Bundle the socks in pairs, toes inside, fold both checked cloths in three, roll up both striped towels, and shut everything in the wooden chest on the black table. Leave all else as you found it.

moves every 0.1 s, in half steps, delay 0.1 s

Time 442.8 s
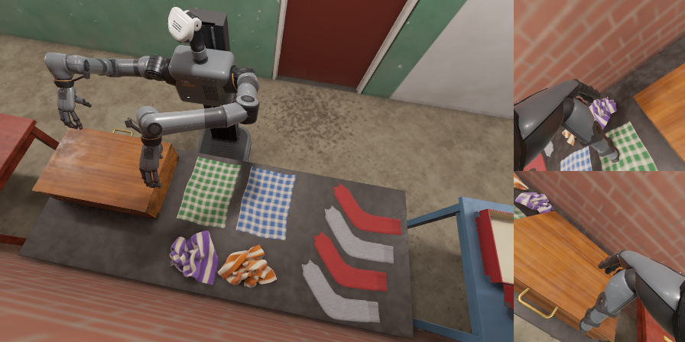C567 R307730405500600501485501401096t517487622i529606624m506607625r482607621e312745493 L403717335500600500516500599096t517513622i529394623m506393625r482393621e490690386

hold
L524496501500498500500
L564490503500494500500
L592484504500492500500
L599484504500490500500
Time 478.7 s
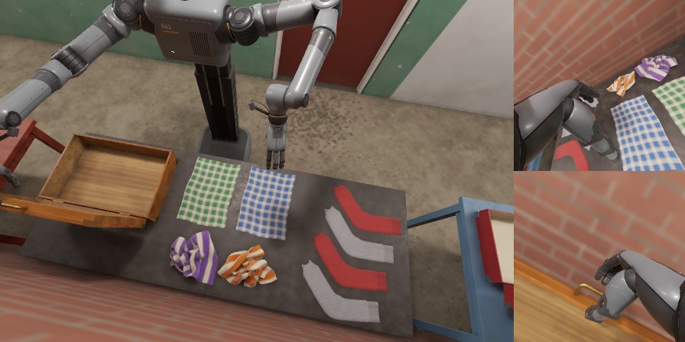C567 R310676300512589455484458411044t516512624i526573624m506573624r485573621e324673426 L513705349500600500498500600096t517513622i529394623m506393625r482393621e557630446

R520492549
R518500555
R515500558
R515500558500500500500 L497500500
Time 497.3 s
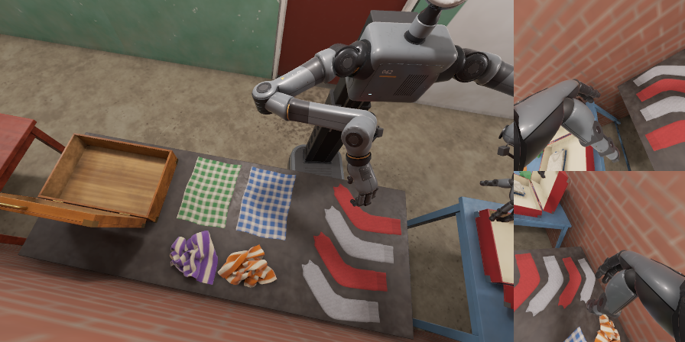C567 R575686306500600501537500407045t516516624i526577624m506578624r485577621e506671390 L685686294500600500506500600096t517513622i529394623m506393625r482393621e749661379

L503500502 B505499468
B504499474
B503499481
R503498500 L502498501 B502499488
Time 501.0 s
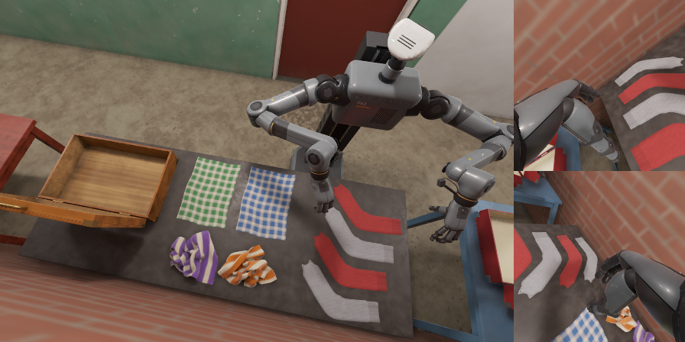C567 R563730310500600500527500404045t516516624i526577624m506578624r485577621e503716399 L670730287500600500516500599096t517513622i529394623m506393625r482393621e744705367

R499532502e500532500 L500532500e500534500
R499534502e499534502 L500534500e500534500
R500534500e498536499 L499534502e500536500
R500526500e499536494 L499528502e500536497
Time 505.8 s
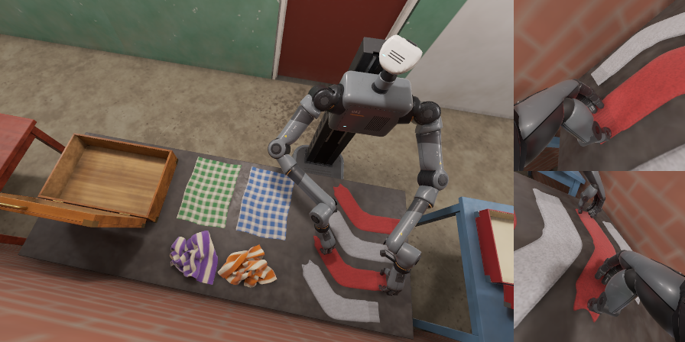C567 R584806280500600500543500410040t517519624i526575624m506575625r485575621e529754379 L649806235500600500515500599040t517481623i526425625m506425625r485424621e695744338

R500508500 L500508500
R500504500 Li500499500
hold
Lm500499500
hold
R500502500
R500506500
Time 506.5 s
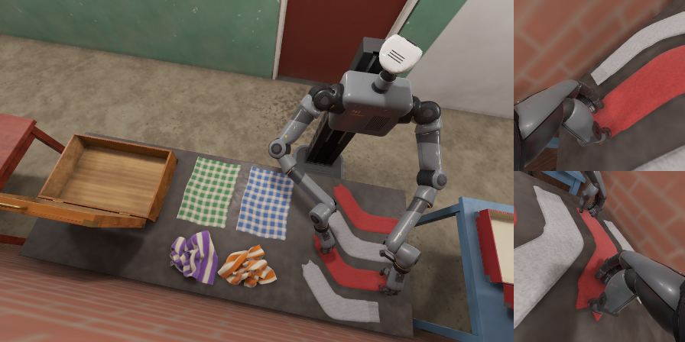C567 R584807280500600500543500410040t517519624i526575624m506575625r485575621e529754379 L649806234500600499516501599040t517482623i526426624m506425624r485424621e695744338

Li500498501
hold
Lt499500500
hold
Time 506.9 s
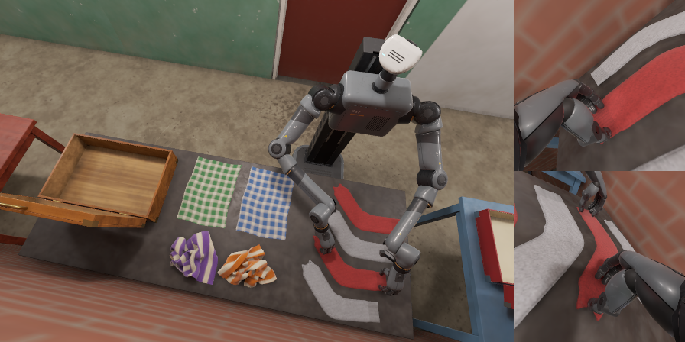C567 R584808280500600500543500410040t517519624i526575624m506575625r485575621e529754379 L649806235500600499516501599040t516482623i526426625m506425624r485424621e695744338

Li500497500
R500504497
R500506497 Lt501500500
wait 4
R500504500m500500499
hold
hold
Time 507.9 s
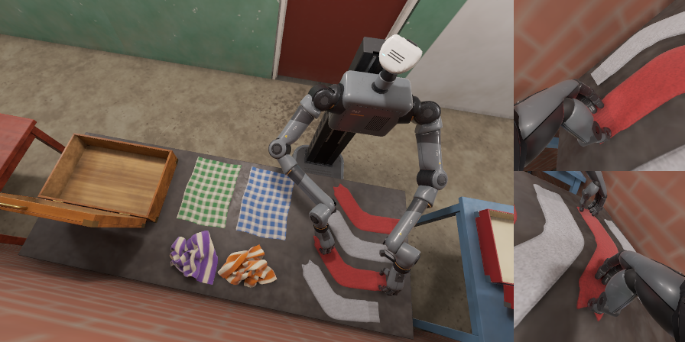C567 R584808280500600500543500410040t517519624i526575624m506575624r485575621e529755379 L649806235500600499516501599040t517482623i526425625m506425624r485424621e695745338

R500504497
hold
hold
Rt500505500i500496501m500496501r500495500 L500508500t500495500i500504500m500505500r500505500
R500506500 Li500505500
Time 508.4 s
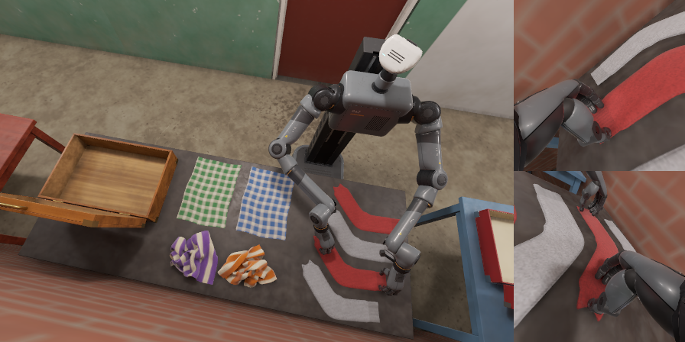C567 R584808280500600500543500410040t517519624i526575625m506574624r485575621e529754379 L649806235500600499516501599039t517481623i526425625m506425624r485425621e695745338

Rt500505500i500495500m500496500 Lr500505500
Rt500505500i499493500m500495500r500496500 Lt500496500i500505500m500505500r500505500
Rt500505500i499493500m500495500r500496500 Li500505500m500505500r500505500
R498506499t500505500i499494500m500495500r500496500 Lt500496500i500505500r500505500
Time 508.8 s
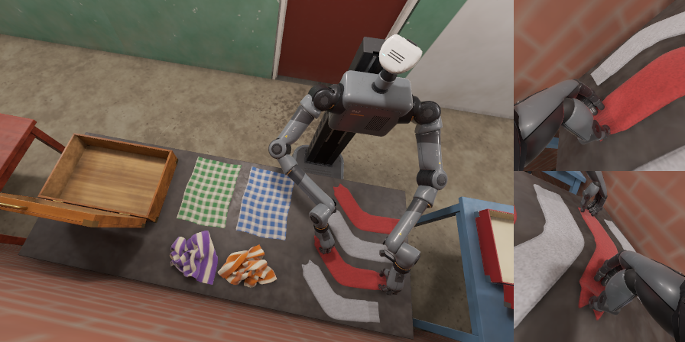C567 R584808280500600500543500410028t517524624i525568625m506569625r485569621e529755379 L649806234500600499516501599028t517476623i526431625m506432624r486432621e694744338

Rt500505500i499493500m500495500r500496500 Lt500496500i500505500m500505500r500505500
Rt500505500i499493500m500495500r500496500 Lt500496500i500505500m500505500r500505500
Rt500505500i499493499m500495500r500496500 Lt500496500i500505500r500505500
Rt500505500i499492499m500495500r500496500 Lt500496500i500505500m500505500r500505500
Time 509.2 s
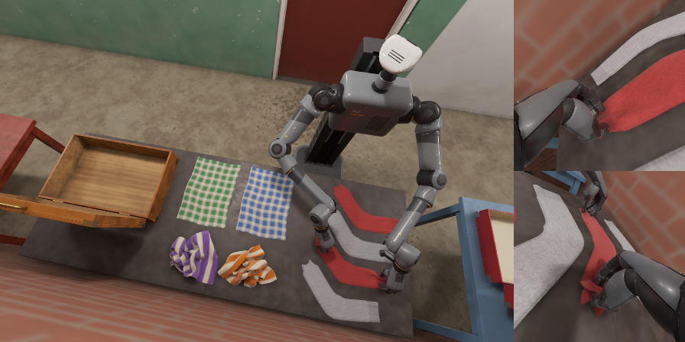C567 R584808279501600500543499410016t517530624i525561625m506563625r486564621e529755379 L649806234500600499516501599019t517472624i525436625m506437624r486438621e694744338

Rt500505500i499493499m500495500r500496500 Lt500496500i500505500m500505500r500505500
Rt500506500i499494500m500495500r500496500 Lt500495500i499505500r500506500
Rt500506500i499494500m500495500r500496500 Lt500495500i499505500m500505500r500506500
Rt500506500i499494500m500495500r500496500 Lt500495500i499506500m500505500r501506500
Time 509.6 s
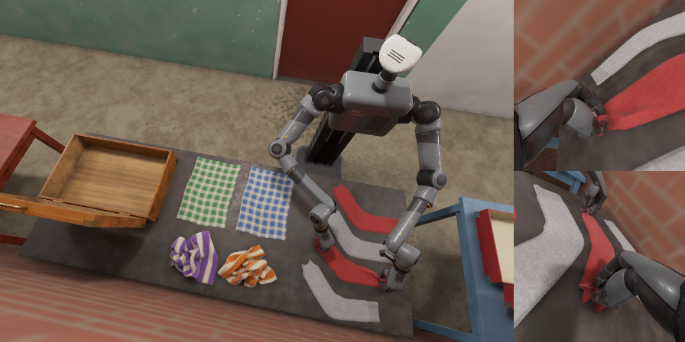C567 R584808280500600500543500410004t517535624i524554625m506557625r486559621e529755379 L649806234500600499516501599009t517467624i525442625m506442624r487445621e694744338

Rt500507500i499493499m500494500r500496500 Lt500495500i499506500m500505500r501506500
Rt500507499m500494499r500496500 Lt500495500i499506500m500505500r501506500
Rt500505499m500494500r500495500 Lt500494500i499506499m500505500
Rt501503498i500497499m500494499r500495500 Lt500493500i499507499m500505500
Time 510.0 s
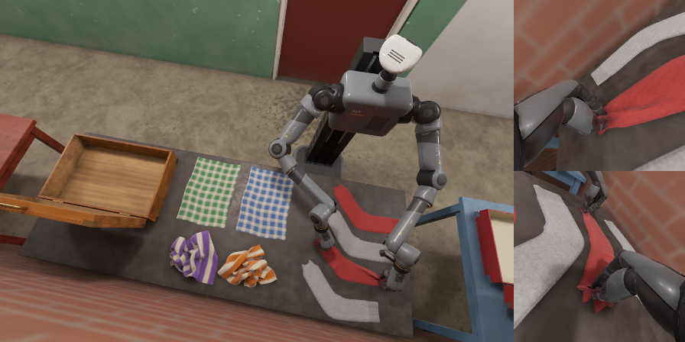C567 R584808280500600500543500410000t516537625i524552625m506553625r487554621e529754379 L649806234500600499516501599001t517464625i524447626m506447625r487452621e694744338

R497498500t502521493i499489496m500495497r501493500 L502502501t500495499i500505499
R497482500t505536484i498481491m500492494 L502486501t501480493i499512496m500506497
R498466499t508547474i498474486m500489492 L502470501t504464483i498521490m500511494
R500458500t508544475 L502458501t507454474i498528485m500515491
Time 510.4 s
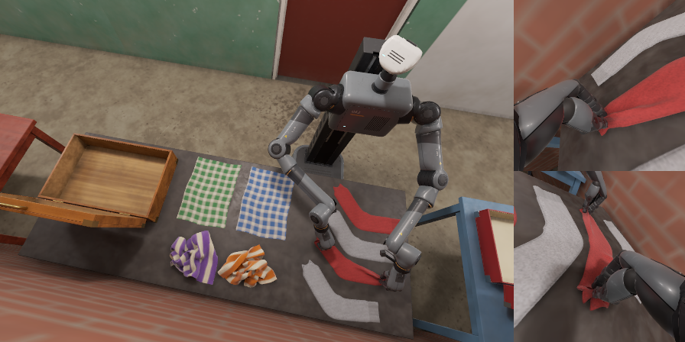C567 R584805279500600500543500410000t515546623i523547624m506553625r487548621e528753379 L649803235500600500515500599000t516463625i524448625m506449625r487452621e696744338

R502458501t508537477i498479488 L502458501m500514492
R500458500t509532480 L500460500
R500468500m500487493 L498470499
R500486500t509531480
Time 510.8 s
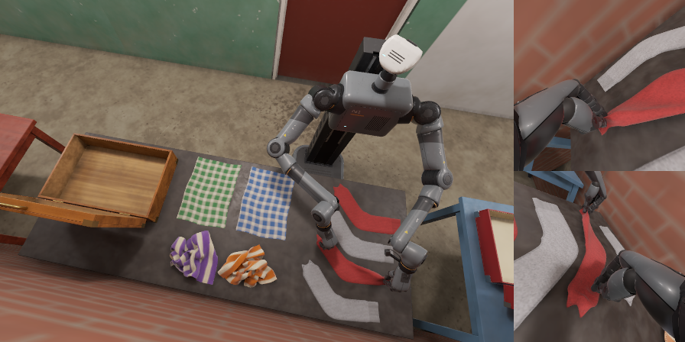C567 R584796280500600500543500410000t514551621i523546623m506554625r487547621e527751378 L649795235500600499515501599000t516461624i524449625m506449625r487452621e698741338

R500496500t505512495i500494497m500492497r500504500 L500498500
Rt505511495
hold
Rt504506497i500497498m500494497
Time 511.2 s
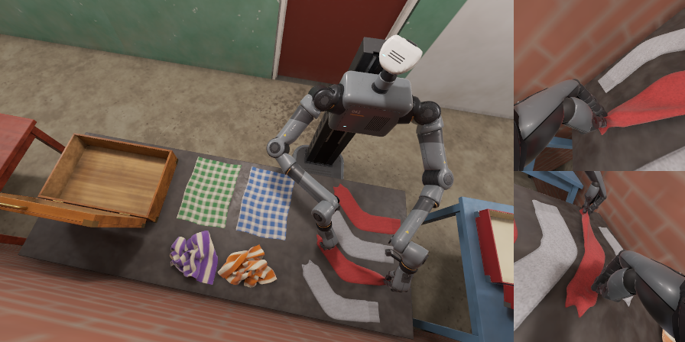C567 R584796280500600500543500410000t514549621i524547623m506554626r487551621e527751378 L649795235500600500515500599000t516461624i524449625m506449625r487452621e698741338

Rt503504498i500498499m500495498
R500498500t502502498i500499500m500496498
Rt502502498i500500501m500497498
Rt501496500i500503501m500499499
Ri500504501m500499500
Rt500497500m500500501
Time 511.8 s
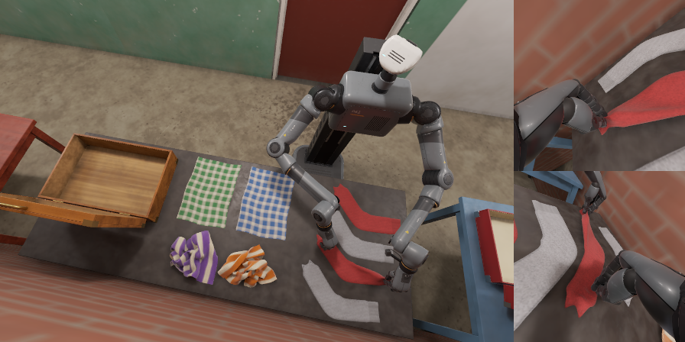C567 R584796280500600500543500410000t513547620i523547624m506554626r487551621e527751378 L649795235500600500515500599000t516461624i524449625m506449625r487452621e698741337

Rt500497500i501509503r500501500
Rt500489501i501516504m500507501r499508501
Rt497475502i503528505m500524503r498519502
Rt496466501i503531503m500532501r497528500
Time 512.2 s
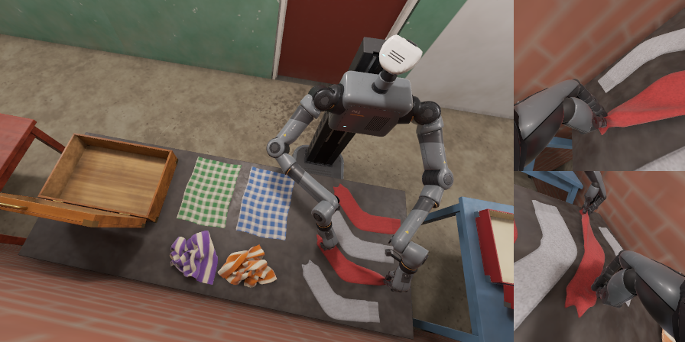C567 R584796280500600500543500410000t512540621i524554626m506558627r487555621e527751378 L649795235500600500515500599000t516461624i524449625m506449625r487452621e698741337

Rt502472501i503528500m500523499r498521499
Rt504484500i501514499m500511497
Rt505494500i501510498m500501497r499507499
Rt503499500i501509497
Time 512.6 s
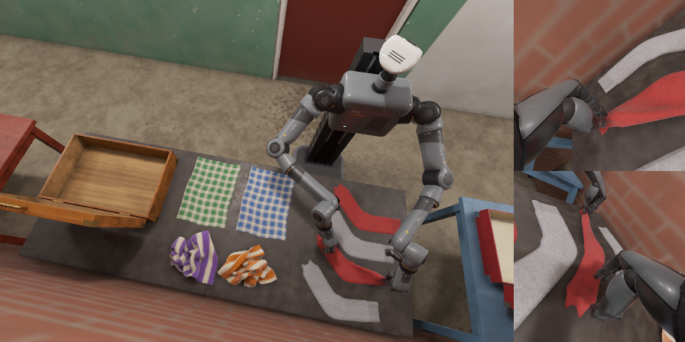C567 R584796280500600500543500410056t513509622i526578629m506585627r485579621e527751378 L649795235500600500515500599000t516461624i524449625m506449625r487452621e698741338

Rr500503500
Rt501501501i500502498
Rt501501501i500498499m500499500
Rm500499499
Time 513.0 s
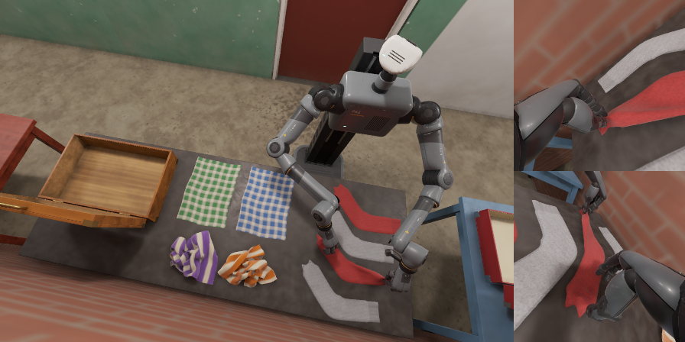C567 R584796280500600500543500410058t516510623i527584625m506583625r484583621e527751378 L649795235500600500515500599000t516461624i524449625m506449625r487452621e698741338

hold
Rt501501500i500499499
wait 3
R503510500
R507520498497502500500
R510524497496504499500
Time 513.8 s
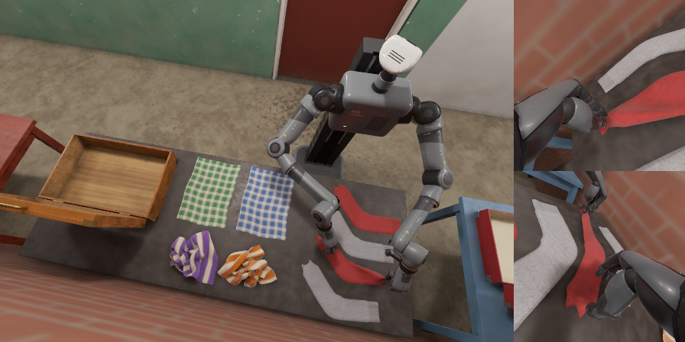C567 R585798279500600499542499409056t516511623i527583624m506583625r484583621e527752378 L649795235500600500515500599000t516461624i524449625m506449625r487452621e698741338

R510522497497504498500
R507522498497504498500
R507522498496504499500
R506514499
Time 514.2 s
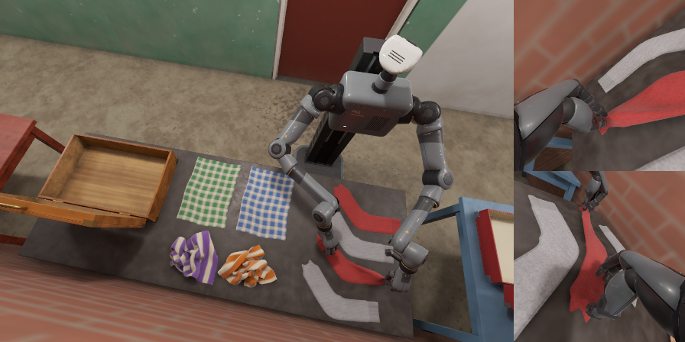C567 R587802279501600497539496408056t516511623i527583624m506583625r484583621e530755379 L649795235500600500515500599000t516461624i524449625m506449625r487452621e698741338

hold
hold
R500508500
R498514499
R500518500
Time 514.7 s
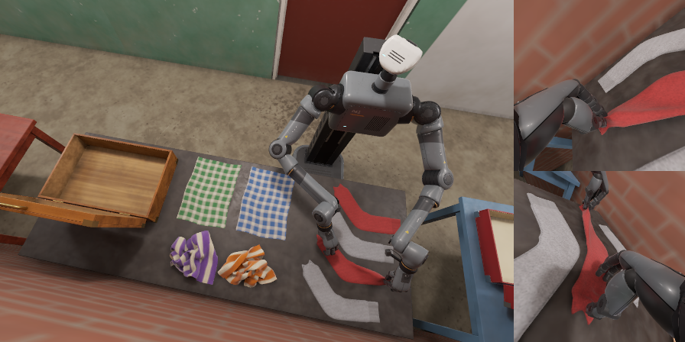C567 R587804278501600496539496408056t516511623i527583624m506583625r484583621e530756379 L649795235500600500515500599000t516461624i524449625m506449625r487452621e698741338

R500516500
R500518500
R500516500e498500499
hold
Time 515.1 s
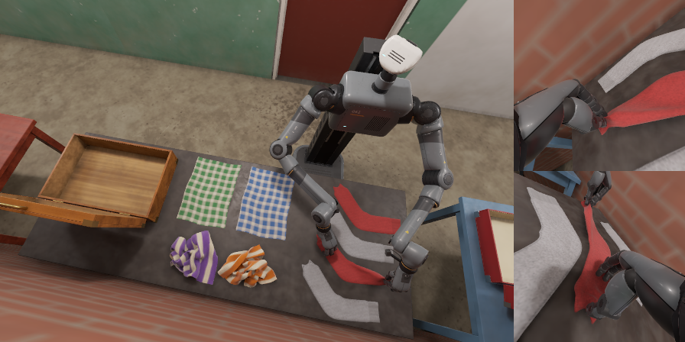C567 R587808278501600496539496408056t516511623i527583624m506583625r484583621e531756379 L649795235500600500515500599000t516461624i524449625m506449625r487452621e698741338

R500504500
hold
Rt501500501
Rt501503500i500497500m500497500r500497500
Rt501505500i500495500m500495500r500495500
R501506498 L500500500
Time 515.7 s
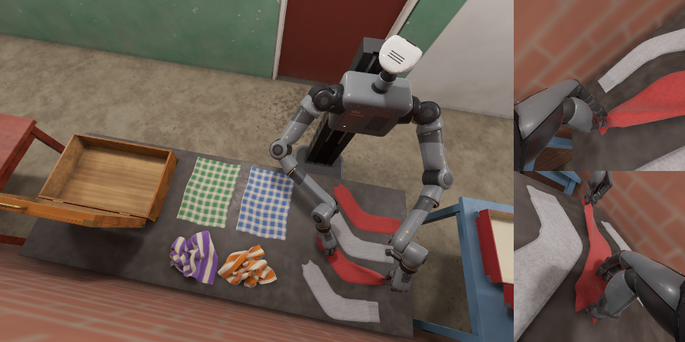C567 R587808278501600496539496408055t516511623i527581624m506582625r484582621e530756379 L649795235500600500515500599000t516461624i524449625m506449625r487452621e698741337

Rt500505500i500495500m500495500r500495500
R502506497t500505500i500495500m500495500r500495500
Rm500495500r500495500
R501506498t500505500i500496500m500495500r500495500
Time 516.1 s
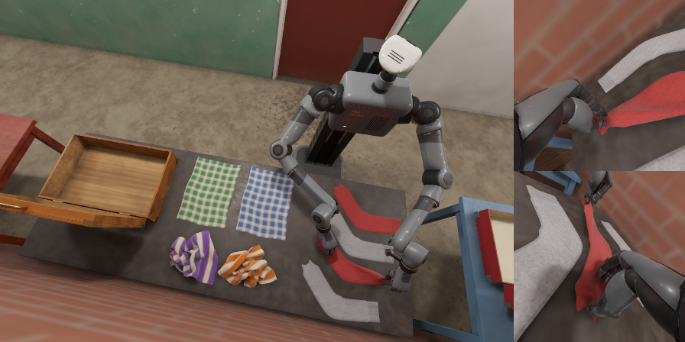C567 R587808278501600496539496408046t516514623i526575625m506576625r485576621e531756378 L649794235500600500515500599000t516461624i524449625m506449625r487452621e698741337

R501506498t501505500i500496500m500495500r500495500
Rt501505500i500496500m500495500r500495500
R501506496t501505500i500496500m500495500r500495500
Rt501505500i500496500m500495500r500495500
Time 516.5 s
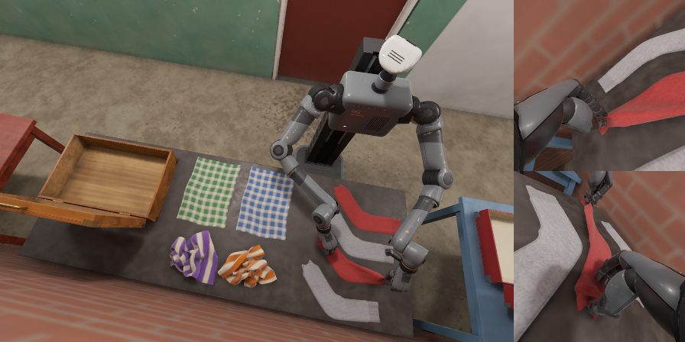C567 R587808277501600496539496408038t516516623i526571624m506570625r485570621e531756378 L649794235500600500515500599000t516461624i524449625m506449625r487452621e698741338

Rt501505500i500496500m500495500r500495500
R501506498t500506500i500496500m500495500r500495500
R502506497i500496500m500495500r500495500
R501506496t500506500i500496500m500495500r500495500
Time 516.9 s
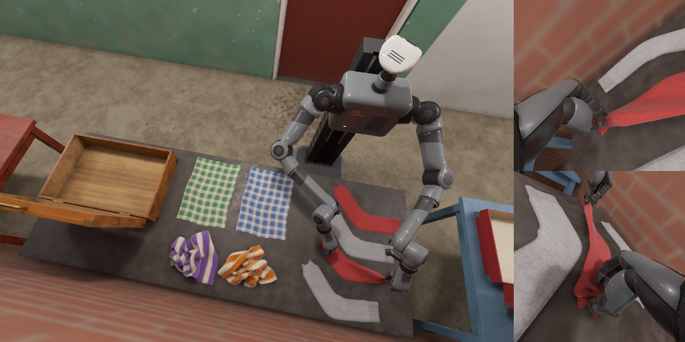C567 R588808277501600496539496408030t516519623i525566625m506564625r486564621e532756378 L649794235500600500515500599000t516461624i524449625m506449625r487452621e699741338

Rt501506500i500496500m500495500r500495500
R500506497t501506500i500495500m500495500r500495500
R500506497t501507500i500495500m500494500r500495500
R501506496t501507500i500495500m500494500r500495500
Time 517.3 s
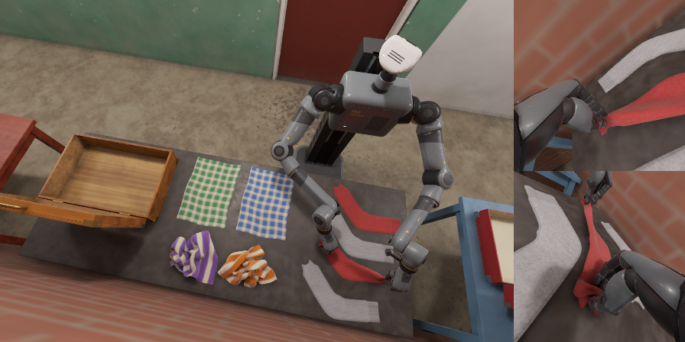C567 R588808276501600496539496408020t516523624i525561625m506558625r486558621e532756377 L649794235500600500515500599000t516461624i524449625m506449625r487452621e699741338

Rt500507500i500495500m500494500r500495500
R501506498t500507500i500495500m500494500r500495500
Rt500507500i499495500m500494500r500495500
Rt500507500i499494500m500495500r500495500
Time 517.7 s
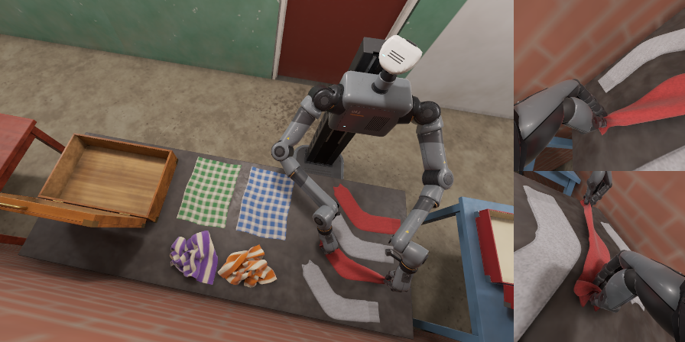C567 R588808276501600496539496408007t517530624i524555625m506552625r487552621e533756377 L649795235500600500515500599000t516461624i524449625m506449625r487452621e699741338

Rt500508499i499494499m500496499
Rt500509499i499494499m500498499
Rt501512497i499494498m500495498
Rt503528490i499485494m500490495
Rt506541479i498476488m500486492
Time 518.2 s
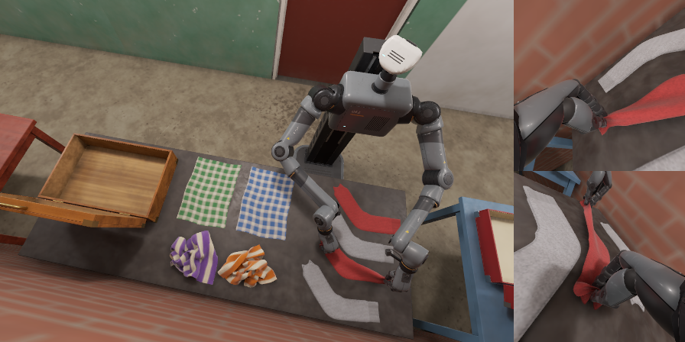C567 R588808275501600496539495408001t516533625i524551625m506550626r487548621e533756377 L649794235500600500515500599000t516461624i524449625m506449625r487452621e699741338

Rt507545476i498474487m500484491
hold
Rt507544476
Rt507545475i498475486
hold
R499506502
R499496502
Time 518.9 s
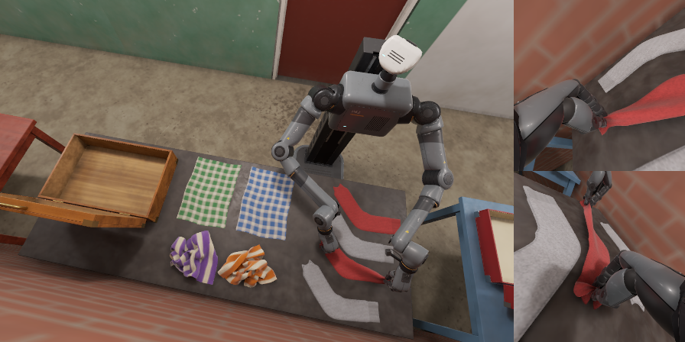C567 R588808276501600496539495408000t516534624i524550625m506550626r487548621e533756377 L649794235500600500515500599000t516461624i524449625m506449625r487452621e699741338

R497486500
R498478499
R500474500
R500474503i498474486
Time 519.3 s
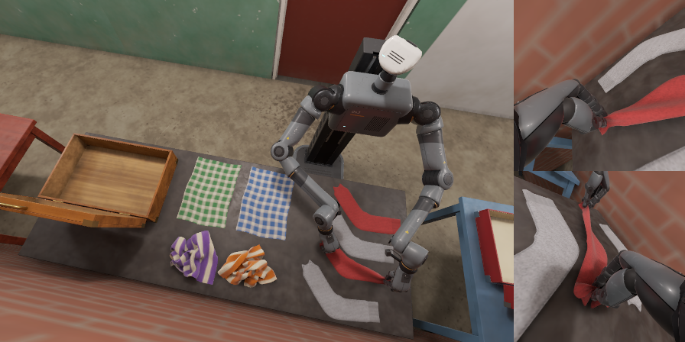C567 R588804275501600496539496408000t516534624i524550625m506551626r487548621e532755376 L649795235500600500515500599000t516461624i524449625m506449625r487452621e699741337

R499476502
R500484500
hold
hold
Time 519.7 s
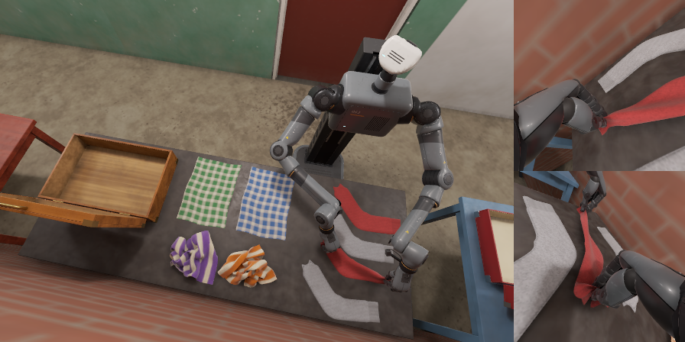C567 R588801276501600496539496408000t516534624i524550625m506551626r487548621e531754376 L649795235500600500515500599000t516461624i524449625m506449625r487452621e699741338

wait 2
R500486500 L502488501
R501472498500498500500 L500478503
R503464500 L500474503
R502466501 L500474503e509484495
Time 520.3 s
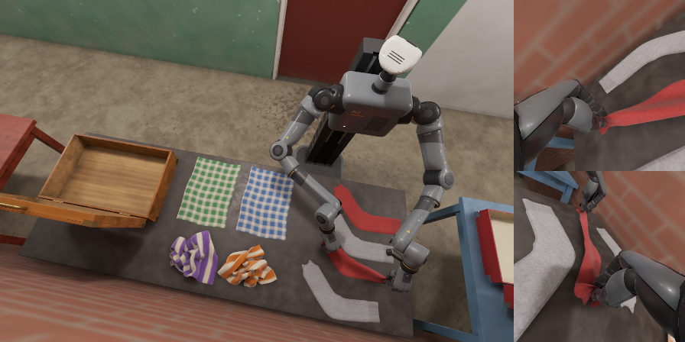C567 R588797275502600496540496408000t516534624i524550625m506551626r487548621e530752375 L649792235500600500515500599000t516461624i524449625m506449625r487452621e700740337

R500468503 L499472502
R500466500500498500500 L502472501
R503466500 L500476503502502501500
R503466500 L500476503
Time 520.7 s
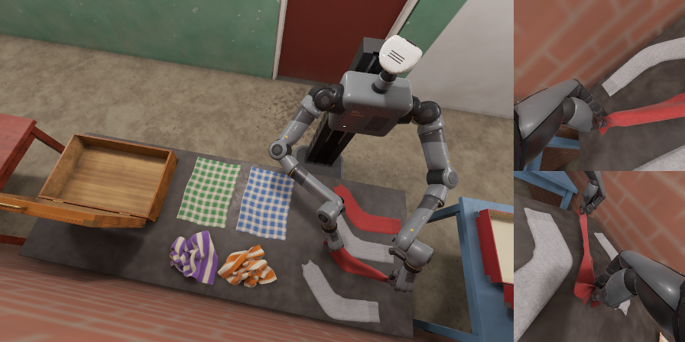C567 R588790275502600496541496409000t516534624i524550625m506551626r487548621e529749374 L649786235500600500516500599000t516461624i524449625m506449625r487452621e702738337

R502466501500498500500 L500474503
R502466501 L502472504
R504468511 L504470511
R507468521 L508470519
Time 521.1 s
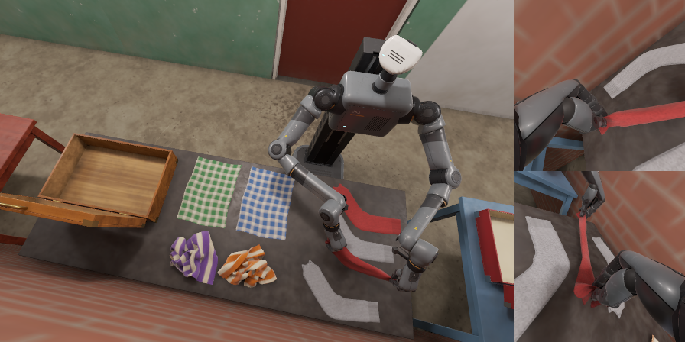C567 R589783276502600496541496409000t516534624i524550625m506551626r487548621e528747374 L649780236500600500516500599000t516461624i524449625m506449625r487452621e704736337

R510468526 L511468524
R510466526 L513468526
R509466525 L513468523
R510468523 L511468522
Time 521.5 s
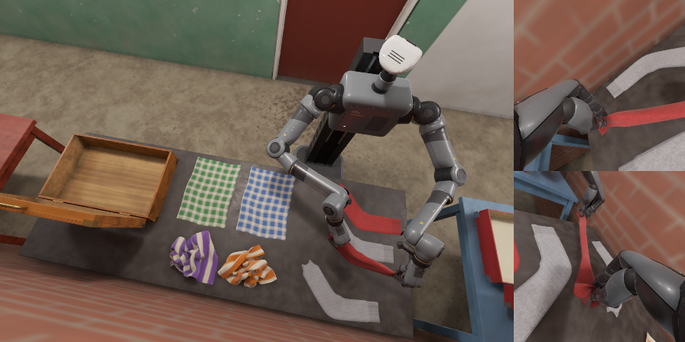C567 R591775281502600496541495409000t516534624i524550625m506551626r487548621e525746375 L652774241500600500516500599000t516461624i524449625m506449625r487452621e710735339

R511470524 L510468523
R510470526 L511472524
R512482530 L513482528
R514496531e491498508 L515494532
